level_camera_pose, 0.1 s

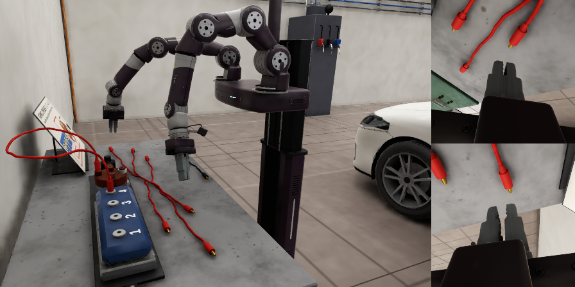R -499 389 1491, -19 93 30, -93 -8 -35, 10. L -95 395 928, 15 89 -44, 58 28 77, 3. Base. Camera 510, 0 29 96, 100 -2 0
R375597623481593530407492465010 L476599482515589456558528577003 B500500500

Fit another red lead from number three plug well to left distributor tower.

R375593624479592532407492463019 L476599481519588456561525575019
